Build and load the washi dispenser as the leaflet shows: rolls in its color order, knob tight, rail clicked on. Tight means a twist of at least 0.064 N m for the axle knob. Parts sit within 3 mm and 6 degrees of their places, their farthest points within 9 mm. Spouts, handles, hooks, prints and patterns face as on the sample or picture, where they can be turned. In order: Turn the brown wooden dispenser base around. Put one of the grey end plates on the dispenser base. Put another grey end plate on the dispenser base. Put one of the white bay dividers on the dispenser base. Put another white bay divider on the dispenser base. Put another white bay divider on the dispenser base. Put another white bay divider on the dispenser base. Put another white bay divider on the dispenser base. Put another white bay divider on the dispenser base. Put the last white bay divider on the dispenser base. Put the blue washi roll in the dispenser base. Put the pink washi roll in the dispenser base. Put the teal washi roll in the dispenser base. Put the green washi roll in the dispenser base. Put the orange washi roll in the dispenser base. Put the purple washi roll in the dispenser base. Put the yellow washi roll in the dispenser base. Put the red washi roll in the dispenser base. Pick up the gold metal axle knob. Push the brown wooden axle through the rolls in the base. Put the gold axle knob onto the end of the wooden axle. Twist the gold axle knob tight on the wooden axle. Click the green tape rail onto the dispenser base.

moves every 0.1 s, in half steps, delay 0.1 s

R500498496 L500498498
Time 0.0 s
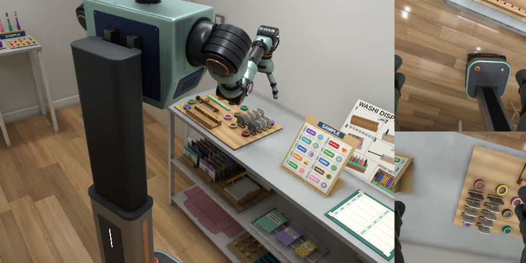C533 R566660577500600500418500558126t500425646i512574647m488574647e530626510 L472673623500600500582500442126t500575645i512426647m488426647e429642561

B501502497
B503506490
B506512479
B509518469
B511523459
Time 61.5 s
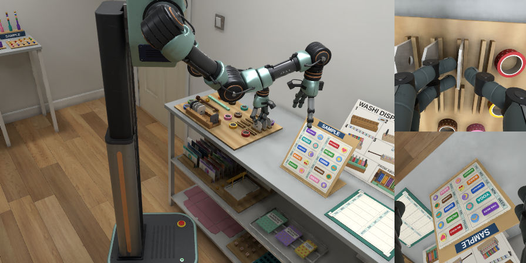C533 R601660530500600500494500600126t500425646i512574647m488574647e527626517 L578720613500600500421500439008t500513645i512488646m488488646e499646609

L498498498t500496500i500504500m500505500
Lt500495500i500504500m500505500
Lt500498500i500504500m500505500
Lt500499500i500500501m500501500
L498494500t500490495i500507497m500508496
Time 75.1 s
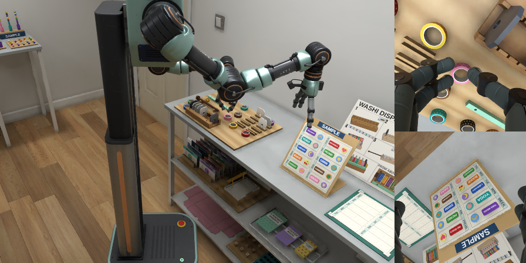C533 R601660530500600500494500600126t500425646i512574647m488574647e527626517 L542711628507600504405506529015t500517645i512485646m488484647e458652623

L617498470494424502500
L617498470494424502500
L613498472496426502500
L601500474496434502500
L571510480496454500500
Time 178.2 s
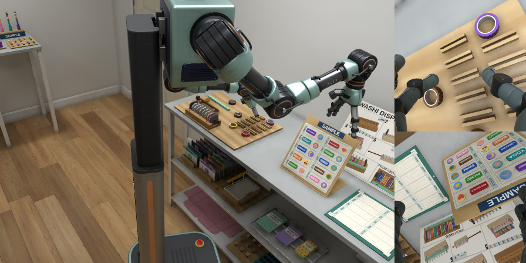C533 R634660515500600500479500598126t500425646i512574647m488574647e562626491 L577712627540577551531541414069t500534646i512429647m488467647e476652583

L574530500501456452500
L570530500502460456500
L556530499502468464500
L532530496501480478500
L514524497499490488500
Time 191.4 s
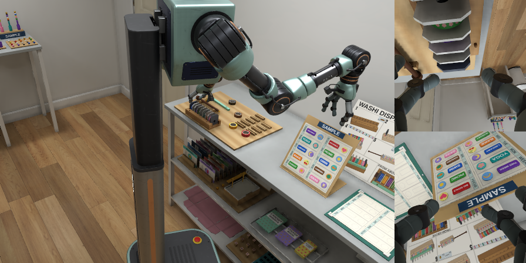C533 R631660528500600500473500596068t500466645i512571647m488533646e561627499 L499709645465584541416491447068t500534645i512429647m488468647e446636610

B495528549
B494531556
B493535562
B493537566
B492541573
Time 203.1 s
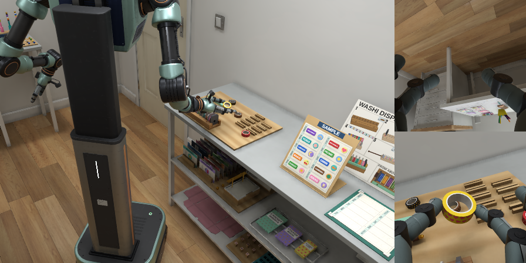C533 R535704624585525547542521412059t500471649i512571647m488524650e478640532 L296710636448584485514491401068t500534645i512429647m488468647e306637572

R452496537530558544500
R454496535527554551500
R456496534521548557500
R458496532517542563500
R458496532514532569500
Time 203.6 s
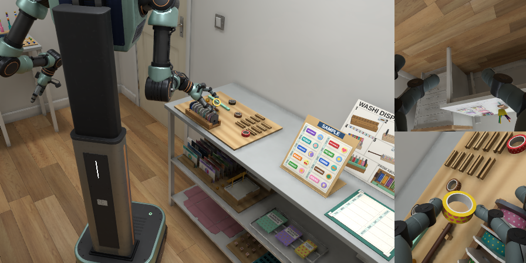C533 R522704632581558512478548415059t500471649i512571647m488524650e464649548 L296710636448584485514491401068t500534645i512429647m488468647e306637572

R462496530510522570500
R465496528506512568500
R469496526504506566500
R473498522501500562500
R473498520501498562500
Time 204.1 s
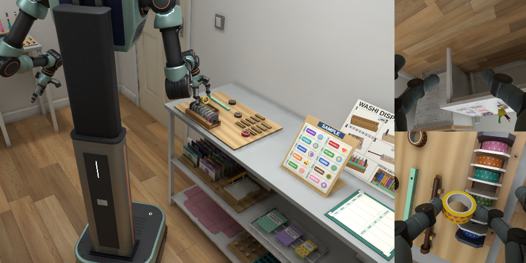C533 R511704640534594507442526423059t500471649i512571647m488524650e482650557 L296710636448584485514491401068t500534645i512429647m488468647e306637572

R475500517501498562500
R483506513503498548500
R488512509502500532500
R494510504501500518500
hold
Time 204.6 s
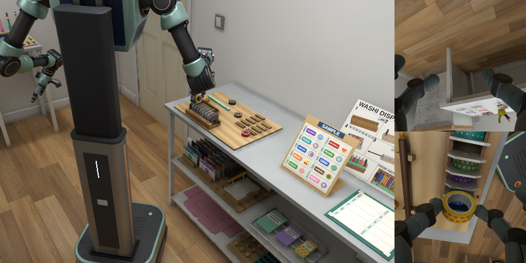C533 R504706645492599508437501422059t500471649i512571647m488524650e504643561 L296710636448584485514491401068t500534645i512429647m488468647e306637572

hold
hold
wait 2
R500502496
hold
hold
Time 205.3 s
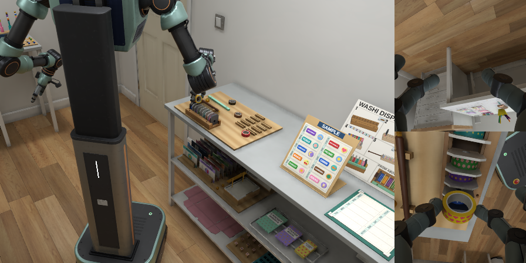C533 R504706645491599508438500422059t500471649i512571647m488524650e505643561 L296710636448584485514491401068t500534645i512429647m488468647e306637572

hold
R500506500
R498512500
R494510504
R492504508502500500500
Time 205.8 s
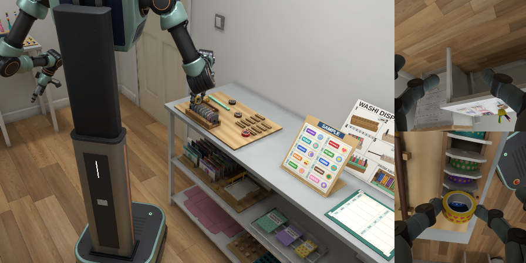C533 R503708645491599508438500422059t500471649i512571647m488524650e504643561 L296710636448584485514491401068t500534645i512429647m488468647e306637572

R496502504504500502500
R500506498506500506500
R506512492513500509500
R507514490517500513500
R505520490515500513500
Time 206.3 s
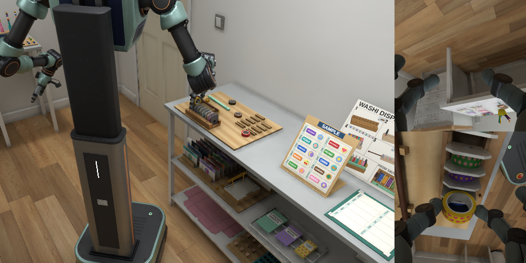C533 R503710645486598515438503422059t500471649i512571647m488524650e505642559 L296710636448584485514491401068t500534645i512429647m488468647e306637572

R506524492513500509500
R504526496508500506500
R502528496506500504500
R500528498
R500528498
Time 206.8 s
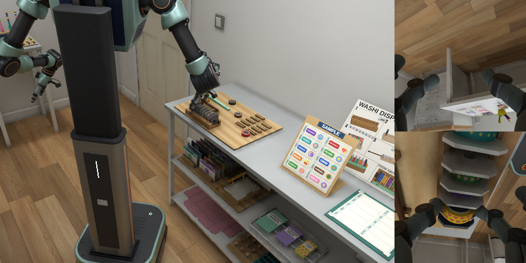C533 R504717644479595523437505422059t500471649i512571647m488524650e507640555 L296710636448584485514491401068t500534645i512429647m488468647e306637572

R500520500
R500512498
hold
hold
hold
hold
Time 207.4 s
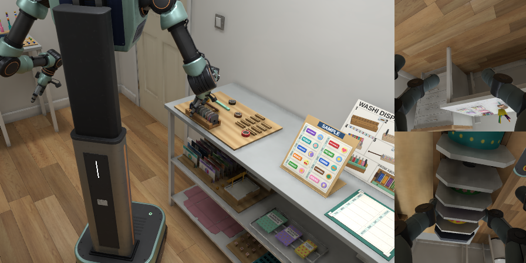C533 R504721644479595523437505422059t500471649i512571647m488524650e505642556 L296710636448584485514491401068t500534645i512429647m488468647e306637572

Rt500492499m500507500
hold
hold
Rt500492499m500506499
Rt500497499m500503499
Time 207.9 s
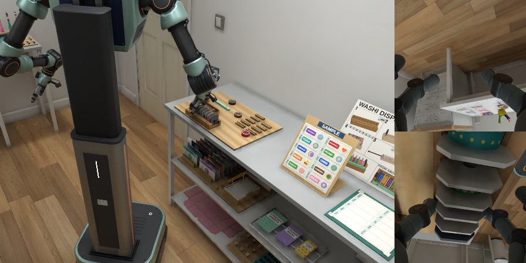C533 R504721644479595523437505422070t500464648i512571647m488530650e505642556 L296710636448584485514491401068t500534645i512429647m488468647e306637572

Rt500500499m500502499
Rt500504499m500501499
Rt500504499m500501499
Rt500504499m500501499
Rm500500499
Rm500500499
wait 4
R498498500
hold
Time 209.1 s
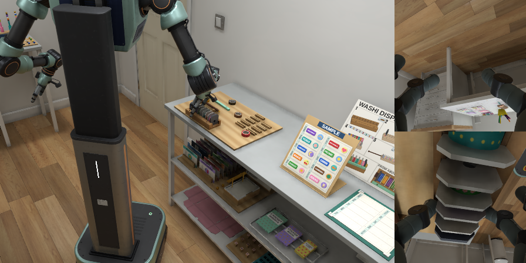C533 R504721644479595523437505422069t500466646i512571647m488533647e505642556 L296710636448584485514491401068t500534645i512429647m488468647e306637572

hold
hold
R500476498
R506452494498498496500
R527440478491488480500
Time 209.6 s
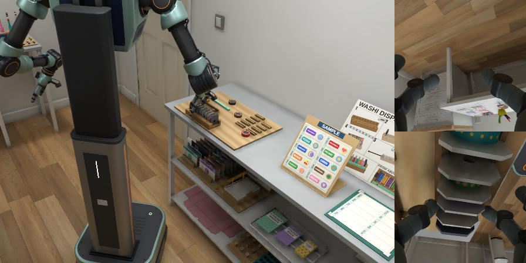C533 R504718644479595523437505422069t500466646i512571647m488533647e506641555 L296710636448584485514491401068t500534645i512429647m488468647e306637572

R550442459484478461500
R567464444477470445500
R577490438473466437500
R579504436472466435500
R580510431472466433500
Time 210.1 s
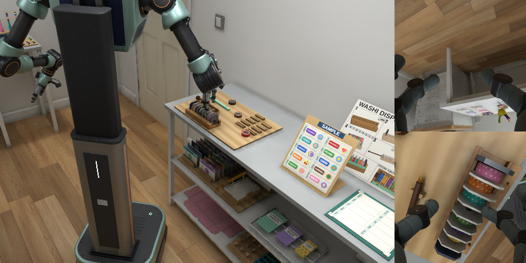C533 R521709632519598505463512408069t500466646i512571647m488533647e510637551 L296710636448584485514491401068t500534645i512429647m488468647e306637572

R582516427470464432500
R582524429470464432500
R586534427470464430500
R584538427470464430500
R580540427470464434500
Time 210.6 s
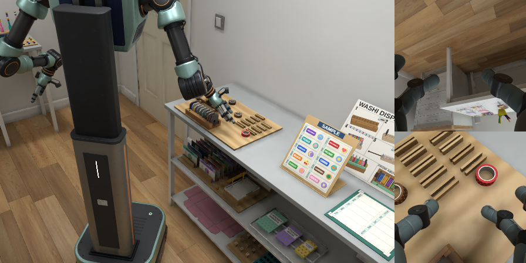C533 R546714613574568498499498400068t500466646i512571647m488533647e496641543 L296710636448584485514491401068t500534645i512429647m488468647e306637572

R571540436475466441500
R548540455482476459500
R525538475489486477500
R508524492
hold
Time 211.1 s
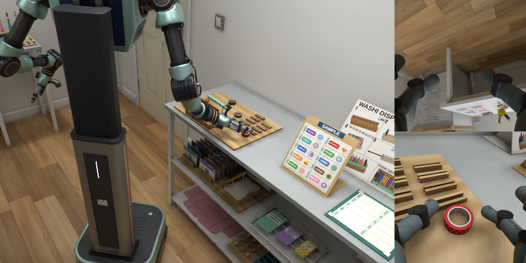C533 R560723601593535508516479404068t500466646i512571647m488533647e488644545 L296710635448584485514491401068t500534645i512429647m488468647e306637572

R500502498500500500500
R500500498
hold
R500502500
R500510498
R498520498
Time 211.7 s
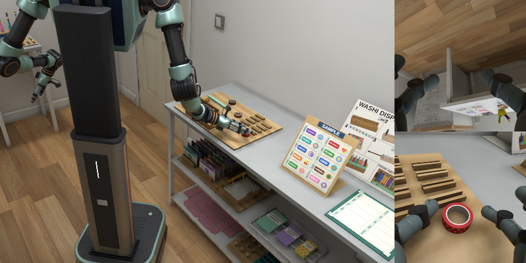C533 R560723601594534508516479404068t500466646i512571647m488533647e488645546 L296710635448584485514491401068t500534645i512429647m488468647e306637572

R498524498
R500520498
R500512498
R500506500
R500502500
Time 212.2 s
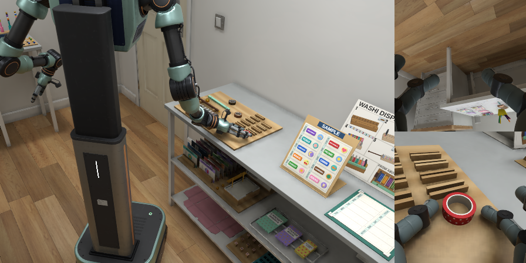C533 R560728601594534508516478404068t500466646i512571647m488533647e487647550 L296710636448584485514491401068t500534645i512429647m488468647e306637572

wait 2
Rm500496501
Rt500508500
Rt500506501
Rm500496501
Rt500501501m500496501
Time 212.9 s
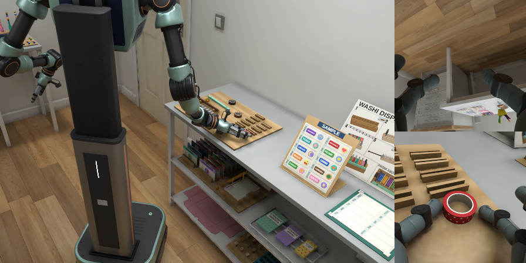C533 R560729601594534508516479404062t500471646i512571647m488529648e487647550 L296710636448584485514491401068t500534645i512429647m488468647e306637572

Rm500495501
Rm500494500
Rt500501500m500494500
Rt500503500m500494500
Rm500494500
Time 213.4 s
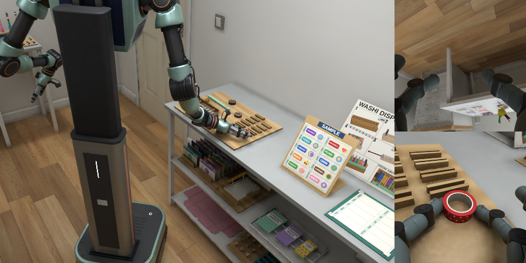C533 R560729601594534508516479404059t500471647i512571647m488524649e487647550 L296710636448584485514491401068t500534645i512429647m488468647e306637572

Rm500493499
hold
R500496500
R496480504502502504500m500494499
R488460509507508512500
R471448520511518525500
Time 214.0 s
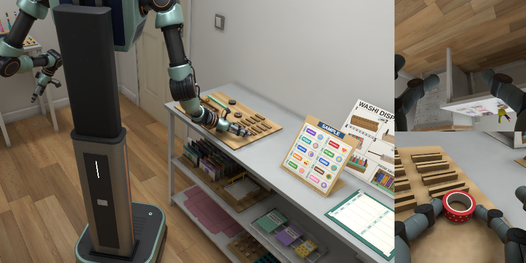C533 R559726602593537507515480403059t500471647i512571647m488523650e487646548 L296710636448584485514491401068t500534645i512429647m488468647e306637572

R454444533516526537500
R442442543521532547500
R435438550523536555500
R431440552525538561500
R429450554525540563500
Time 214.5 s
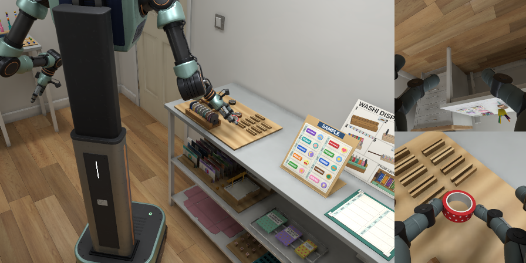C533 R544711612570571494492499400059t500471647i512571647m488523650e495641542 L296710636448584485514491401068t500534645i512429647m488468647e306637572

R427460554525542563500
R425470554528544565500
R429482550528544565500
R433492550525544563500
R438500543523540557500
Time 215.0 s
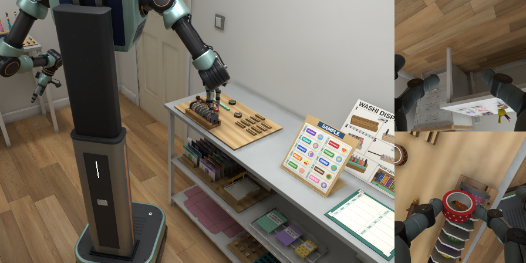C533 R523704626517599498453506412059t500471647i512571647m488523650e516632548 L296710636448584485514491401068t500534645i512429647m488468647e306637572

R456508532516528541500
R477512519511518525500
R492510508
hold
hold
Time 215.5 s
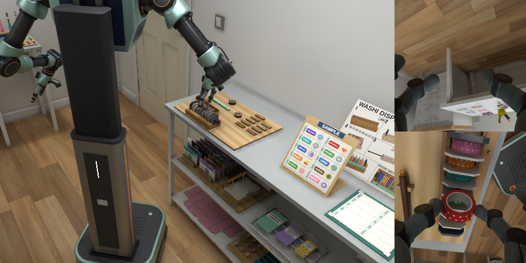C533 R513706632490599508437500422059t500471647i512571647m488523650e521628550 L296710636448584485514491401068t500534645i512429647m488468647e306637572

hold
R500498498
R500500498
R498508500500498500500
R496512502
R494508508500498500500
R492504508
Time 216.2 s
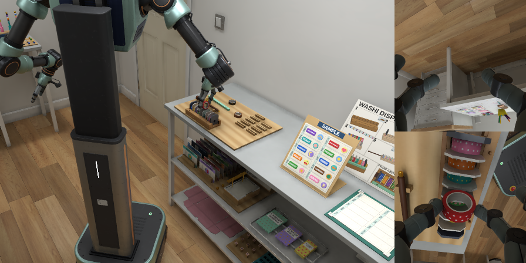C533 R513707632490599508438500422059t500471647i512571647m488523650e519630551 L296710636448584485514491401068t500534645i512429647m488468647e306637572

R496504504504500504500
R502506498508500508500
R506512492513500509500
R505516488517500511500
R505520490517500511500
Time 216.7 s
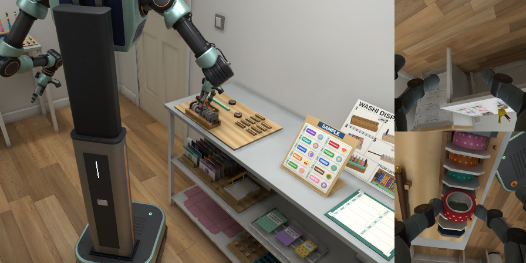C533 R513710633486598513438501422059t500471647i512571647m488523650e520629549 L296710636448584485514491401068t500534645i512429647m488468647e306637572

R506524494513500509500
R504528496508500506500
R500528498504500504500
R498530500
R500530498
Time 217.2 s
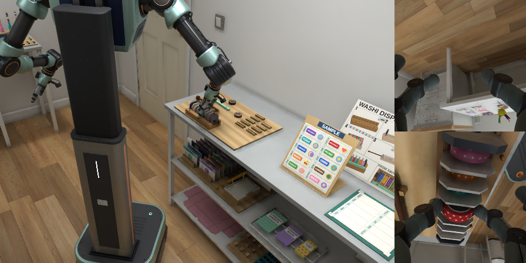C533 R514717632478595523438505422059t500471647i512571647m488523650e519628547 L296710636448584485514491401068t500534645i512429647m488468647e306637572

R500520498
R500510498
hold
hold
Rt500491499m500507500
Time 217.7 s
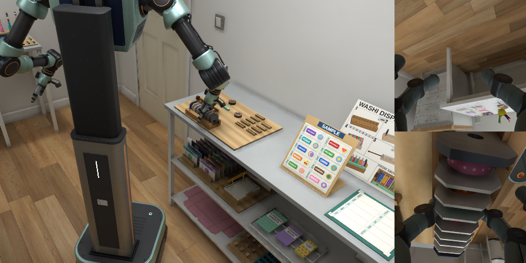C533 R514721632478595523438504422059t500471647i512571647m488523650e516631548 L296710636448584485514491401068t500534645i512429647m488468647e306637572

R500500500t500492499
Rt500492499
R500500498t500493500m500508501
Rt500496500m500510501
Rt500499500m500510501
